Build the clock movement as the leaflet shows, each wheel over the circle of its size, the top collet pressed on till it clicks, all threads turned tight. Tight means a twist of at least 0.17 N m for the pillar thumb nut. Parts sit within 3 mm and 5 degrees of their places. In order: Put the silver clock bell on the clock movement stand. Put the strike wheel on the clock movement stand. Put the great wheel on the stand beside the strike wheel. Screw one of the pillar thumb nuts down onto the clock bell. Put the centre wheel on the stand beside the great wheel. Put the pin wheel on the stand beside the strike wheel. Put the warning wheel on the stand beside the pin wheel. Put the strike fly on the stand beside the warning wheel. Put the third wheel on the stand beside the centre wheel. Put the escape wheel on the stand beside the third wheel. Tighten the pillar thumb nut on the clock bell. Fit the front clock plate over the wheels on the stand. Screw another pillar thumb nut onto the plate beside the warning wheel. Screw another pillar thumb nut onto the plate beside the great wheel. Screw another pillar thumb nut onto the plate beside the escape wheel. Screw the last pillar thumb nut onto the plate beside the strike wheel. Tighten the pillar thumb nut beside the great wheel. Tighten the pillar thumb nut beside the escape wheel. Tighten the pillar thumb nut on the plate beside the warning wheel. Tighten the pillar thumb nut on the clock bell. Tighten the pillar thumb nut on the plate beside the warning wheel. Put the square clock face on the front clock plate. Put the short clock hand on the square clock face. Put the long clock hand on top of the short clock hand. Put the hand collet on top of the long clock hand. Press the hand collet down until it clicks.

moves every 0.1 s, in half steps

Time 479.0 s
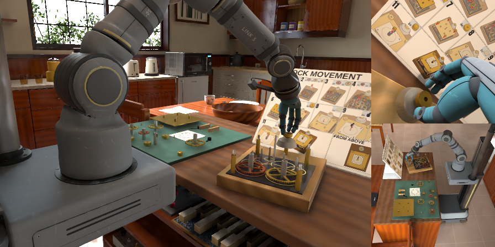C515 R574551435498600496569504572032t512517605i520561606m506561605e493463396

R506490501506354499500e587548444
R504496499506354501500
R503498496504354501500
R503504494502366502500
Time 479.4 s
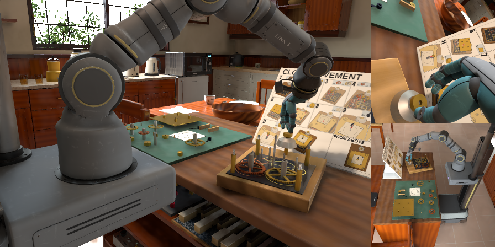C515 R574550436501600498496502600032t512517605i520561606m506561605e507471389

R501510494502384502500
R499518496502416502500
R499524496500446502500
R498522498
